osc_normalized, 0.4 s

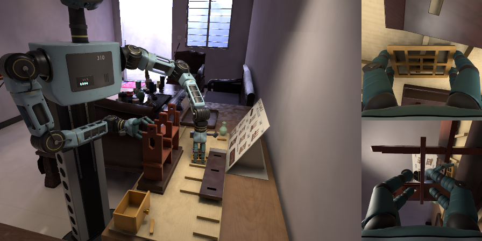R 258 185 176, 91 40 1, 1 -2 -100, 30, tips 19 -23 131, 19 23 131, -19 24 131, -19 -23 131. L 422 357 32, 0 0 -100, 59 -80 0, 111, tips 18 63 132, 19 -64 131, -19 -64 132, -19 63 132. Base. Camera 945 -483 628, -56 73 -39, 78 62 3

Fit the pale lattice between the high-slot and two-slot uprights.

[0.069, -0.420, -0.108, 0.174, 0.198, -0.153, 0.38, 0.000, 0.000, 0.000, 0.000, 0.000, 0.000, 0.000, 0.000, 0.000, 0.000, 0.000, 0.000, 0.016, -0.027, 0.175, -0.032, -0.007, 0.028, 0.29, 0.000, -0.005, -0.012, 0.000, 0.004, -0.008, 0.000, 0.007, -0.009, 0.000, -0.011, -0.010, 0.000, 0.000, 0.000]
